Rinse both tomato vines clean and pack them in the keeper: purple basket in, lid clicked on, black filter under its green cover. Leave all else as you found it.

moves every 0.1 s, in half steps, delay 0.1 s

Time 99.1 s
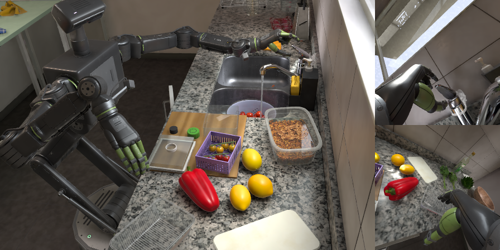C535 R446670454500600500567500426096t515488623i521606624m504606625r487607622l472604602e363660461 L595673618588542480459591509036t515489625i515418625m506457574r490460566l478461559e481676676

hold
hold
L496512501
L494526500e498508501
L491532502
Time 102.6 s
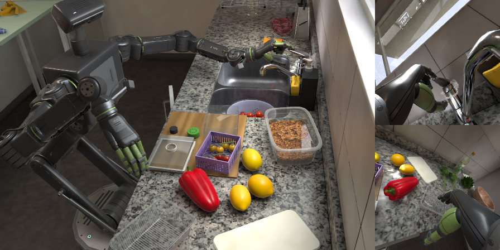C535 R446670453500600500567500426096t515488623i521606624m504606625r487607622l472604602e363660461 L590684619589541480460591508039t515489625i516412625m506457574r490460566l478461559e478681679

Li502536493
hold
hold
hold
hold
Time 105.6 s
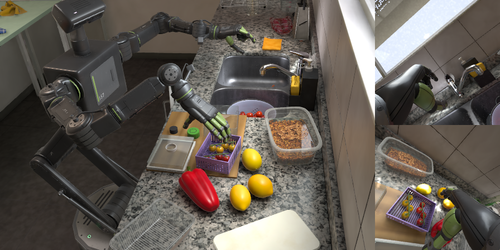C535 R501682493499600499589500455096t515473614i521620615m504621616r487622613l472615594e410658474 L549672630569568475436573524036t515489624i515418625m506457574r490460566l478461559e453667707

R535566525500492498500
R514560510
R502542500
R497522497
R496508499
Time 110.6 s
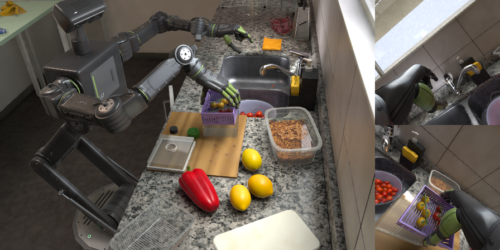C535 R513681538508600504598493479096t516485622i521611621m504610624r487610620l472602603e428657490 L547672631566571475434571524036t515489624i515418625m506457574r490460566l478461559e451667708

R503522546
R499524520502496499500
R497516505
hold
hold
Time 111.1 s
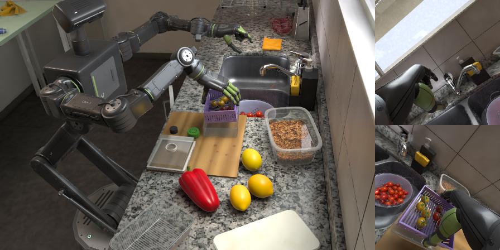C535 R514686547509599506598492484096t514485622i521611622m504610624r487610620l472602603e432660494 L547672630566571475434571525036t515489624i515418625m506457574r490460566l478461559e451667708

hold
R498506501498502500500
R495516503
R496518501t499515503i500488504
R497514497
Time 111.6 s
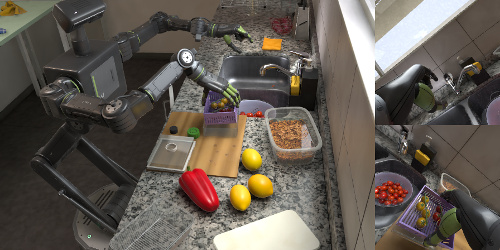C535 R513689547509599505598491484096t514485622i521611622m504610624r487610620l472602603e432661494 L547672631566571475434571524036t515489624i515418625m506457574r490460566l478461559e451667708

R493510494
R487506493
R485502492
R487500493t500514503i499487504r500496501
R493504494497500503500
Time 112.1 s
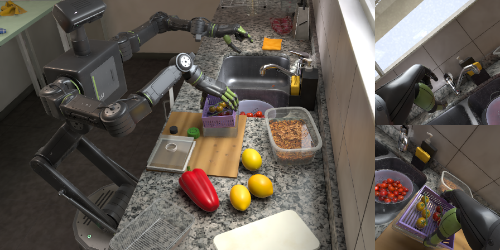C535 R511692546510599505598491484096t515485622i521611622m504610624r487610620l472602603e431663492 L547672630566571475434571524036t515489624i515418625m506457574r490460566l478461559e451667708

R498508500496500507500
R503512503496500509500
R503514503496500509500
R503516503496500507500
R501516502497500505500
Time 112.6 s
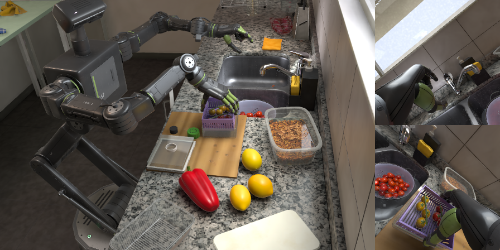C535 R512695546502600501599498484096t516485622i521611622m504609624r487609620l472602603e432662494 L547672631566571475434571524036t515489624i515418625m506457574r490460566l478461559e451667708

R502518500497500503500
R500518500497500503500
R500514500
R498510500t498513502
hold
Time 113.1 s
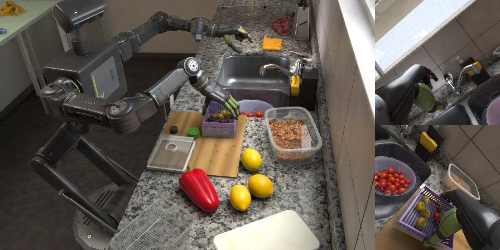C535 R513700547499600499599501484096t516485622i521611622m504609624r487609620l472602603e434664497 L547672631566571475434571524036t515489624i515418625m506457574r490460566l478461559e451667708

hold
Rt498509502i500490503m500495501r500497501l500499501
Rt499503501i500497502m500498501r500499500l500500501
Rt500499499i500501499m500501499r500501499l500501499
R498496500t500497498i500503498m500503498r500503498l500504497
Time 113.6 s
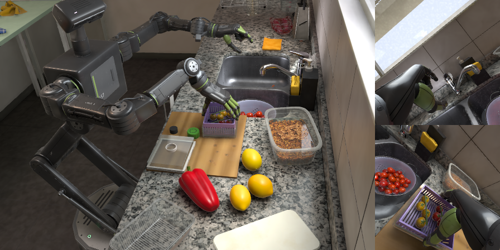C535 R513701547499600499599501484096t516485622i521613621m504610624r487610620l472602604e434664497 L547672631566571475434571524036t515489624i515418625m506457574r490460566l478461559e451667708

Rt500495497i500504497m500505496r500505497l500505497
R496494499t500487493i500517487m500513490r500513491l498519485
R496480499t500483488i500517484l498518486
R495460497t501488491i500512488m500511492
R484442488t498494494i500502496r500506495
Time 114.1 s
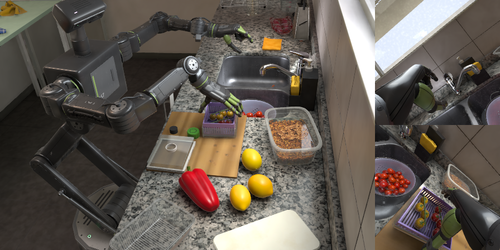C535 R513698547499600499599501484096t516472614i521627610m504623614r487622611l471617593e434663497 L547672630566571475434571524036t515489624i515418625m506457574r490460566l478461559e451667708

R467436475500502500500t499496496i500498502l499504496
R445454455500504498500
R426480440502504499500
R418496432502506500500l500501499
R418502432e437516437
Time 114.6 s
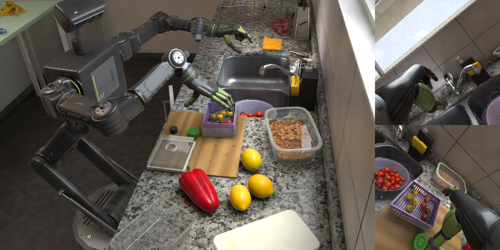C535 R500687536500600499598500481096t515467609i521626610m504627611r487627607l470622587e426658487 L547672630566571475434571524036t515489624i515418625m506457574r490460566l478461559e451667708

R420502433500504500500
R420502434500506500500
R418502434501506502500
R418504434501504502500
R423518435500504500500
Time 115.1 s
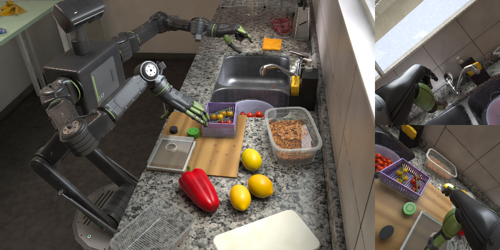C535 R479688518500600500597500476096t515467609i521626610m504627611r487627607l470622587e406662470 L547672631566571475434571524036t515489624i515418625m506457574r490460566l478461559e451667708

R434536444500504500500
R457552465
R481560485
R493554496
R498538500
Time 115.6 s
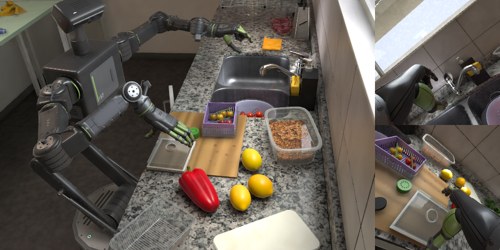C535 R467701508500600500597500474096t515467609i521626610m504627611r487627607l470622587e387668463 L547672630566571475434571525036t515489624i515418625m506457574r490460566l478461559e451667708

R498518500
hold
hold
hold
R500508500500502500500t500504504i500496504m500495504r500497504l501495505
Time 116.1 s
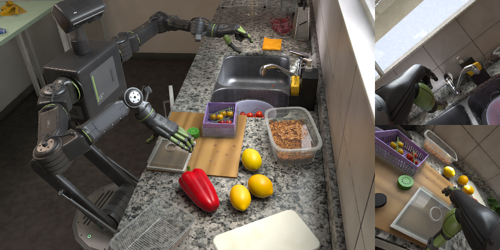C535 R467704508500600500597500474096t515467609i521626610m504627611r487627607l470622587e386670462 L547672630566571475434571525036t515489624i515418625m506457574r490460566l478461559e451667708

R500518498
R500522498i500495504m500495504r500496504
R498518500500500500500t500503502i500496503m500497503r500495503l501498502
R498510500
Rt500501500i500499500m499500500
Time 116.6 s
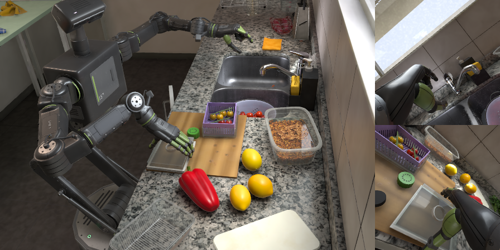C535 R467709508500600500596500473096t515472614i521621615m504621616r487622612l471617592e386672463 L547672630566571475434571525036t515489624i515418625m506457574r490460566l478461559e451667708

Rt500501500i500497501m500498500
Ri500499500m500499500
Rt501502501i500498501m500498501r500494505l500495505
Rt501501501i500498502m500497503r500496503l500496503
Rt501504503m500496503r500495503l500496504
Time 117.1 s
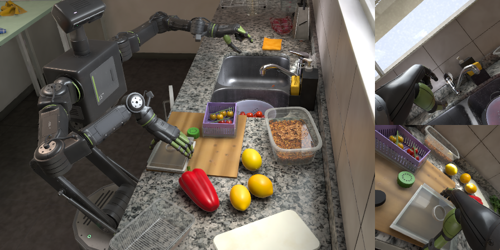C535 R467709508500600500596500473096t514474615i521618616m504619617r487618615l472614595e386672463 L547672630566571475434571525036t515489624i515418625m506457574r490460566l478461559e451667708

Rt500504503i500498502m500496503r500494503l500495503
Ri500496503m500495503r500495503l500495504
Rt500499499i501495503m500495503r500501500l500495504
Rt500501500i501499500m500499500r500499500
Rt500511504i500497501m500499500r500498501l500499500
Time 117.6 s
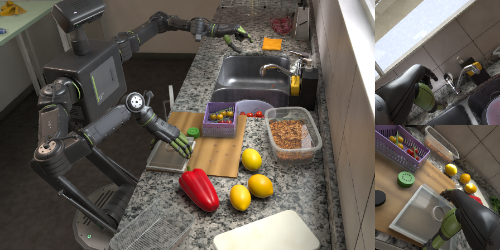C535 R467709508500600500596500473096t515475616i521615619m504614621r487615617l472608600e386672463 L547672630566571475434571524036t515489624i515418625m506457574r490460566l478461559e451667708

Rt500521507i499493502m500497500l500501499
Rt500524507i499489504m500494501r500497501
Ri500488504m500492501r501494502
Rt499520506i500486505m500491502l499502499
Rt498520505
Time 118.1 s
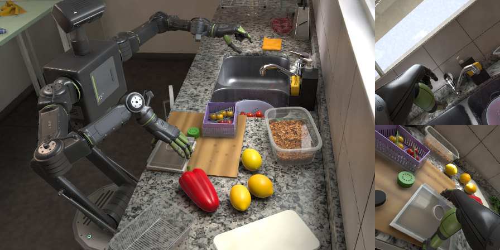C535 R467709508500600500596500473096t517480618i521616618m504615620r487615617l473605602e386672463 L547672630566571475434571524036t515489624i515418625m506457574r490460566l478461559e451667708

hold
Ri500487505l500501499
hold
hold
R498482500t497520505m501491502
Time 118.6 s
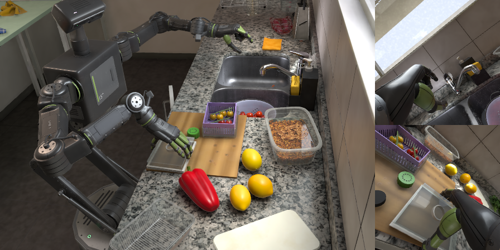C535 R467709508500600500596500473096t516480618i521616618m504615620r487615617l472605602e386672463 L547672630566571475434571524036t515489624i515418625m506457574r490460566l478461559e451667708

R498460500
R498432500
R500416502
R515410514
R532420529500498500500
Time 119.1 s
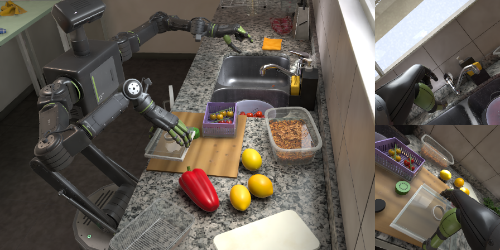C535 R468694508500600500596500473096t515480618i521616618m504615620r488615617l473604602e388667463 L547672630566571475434571525036t515489624i515418625m506457574r490460566l478461559e451667708

R552450546500496500500
R569482561500496500500
R578498567500496500500
R578498567500496500500t497519505
R576496567500494498500
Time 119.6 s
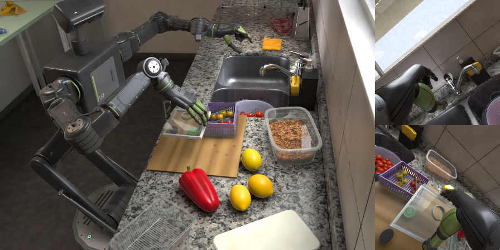C535 R485686523499600500597501477096t515480618i521616618m504615620r488615617l473604602e409661472 L547672630566571475434571524036t515489624i515418625m506457574r490460566l478461559e451667708

R576498567
R576498567500496498500
R575498564500496498500
R568506558500496498500
R556512547500496498500
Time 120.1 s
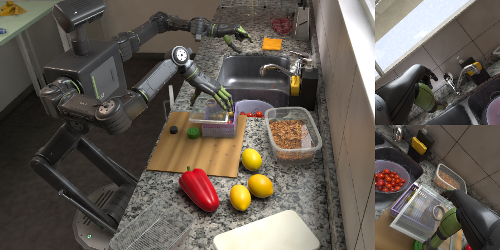C535 R506686541499600500598501481096t515479618i521615618m504615620r488615617l473604602e428658490 L547672631566571475434571524036t515489624i515418625m506457574r490460566l478461559e451667708

R534522527
R514526510
R500518500t498518505r500493502
hold
hold
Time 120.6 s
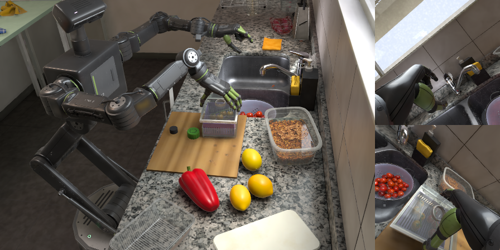C535 R513692547499600500598501482096t515479618i521615618m504615620r488615617l473604602e434660498 L547672630566571475434571525036t515489624i515418625m506457574r490460566l478461559e451667708

R498496500
R498498500
R498500500502498499500
R496504499507496498500
R494508499
